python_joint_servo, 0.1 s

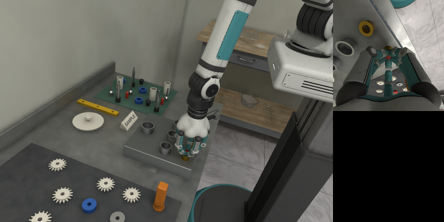R joints -44 49 120 0 11 -42, 356 284 86, 0 0 -100, 6 100 0, 9, tips 0 -13 146, 12 -4 146, 7 10 146, -7 10 146, -12 -4 146. Torso joints 862. Base. Camera 329 923 638, 15 -82 -54, -95 -27 15
arm.servo_j([-0.764, 0.863, 2.089, -0.005, 0.187, -0.738])
arm.gripper.move(0.009)
arm.move_thumb(0.000, -0.013, 0.146)
arm.move_index(0.012, -0.004, 0.146)
arm.move_middle(0.007, 0.010, 0.146)
arm.move_ring(-0.007, 0.010, 0.146)
arm.move_little(-0.012, -0.004, 0.146)
torso.move(0.862)
base.move(0.000, 0.000, 0.000)

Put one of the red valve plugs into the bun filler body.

arm.servo_j([-0.765, 0.864, 2.089, -0.006, 0.188, -0.737])
arm.move_thumb(0.000, -0.014, 0.146)
arm.move_index(0.013, -0.004, 0.146)
arm.move_middle(0.007, 0.011, 0.146)
arm.move_ring(-0.007, 0.011, 0.146)
arm.move_little(-0.013, -0.004, 0.146)
